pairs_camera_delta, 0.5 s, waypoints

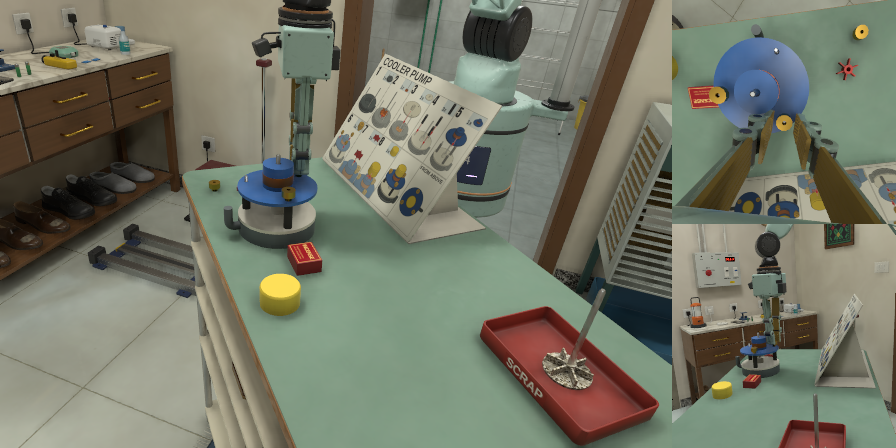R -70 -127 932, -8 86 51, -17 -51 84, 33. Camera 499, 8 -86 -50

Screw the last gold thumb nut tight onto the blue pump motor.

position x=-2 y=-52 z=-27 rotation rx=-0.1 ry=-0.6 rz=-0.2 grip=+4
